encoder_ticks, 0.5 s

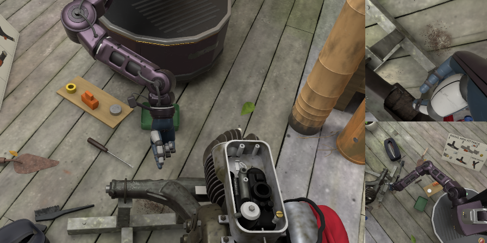R joints 41 62 -55 90 32 -60 -113, 559 -433 218, 84 -49 -23, -20 12 -97, 4, tips 12 27 104, 13 51 105, 5 37 62, -8 33 56, -18 33 50. Torso joints 15. Base. Camera 961 -812 1041, -44 47 -76, 63 77 11
2511,2750,1424,3073,2411,1370,760,4,12,27,104,13,51,105,5,37,62,-8,33,56,-18,33,50,15,0,0,2048

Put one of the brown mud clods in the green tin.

2514,2732,1421,3026,2397,1399,748,7,12,24,105,13,53,106,5,37,63,-8,33,56,-18,33,51,15,0,0,2048
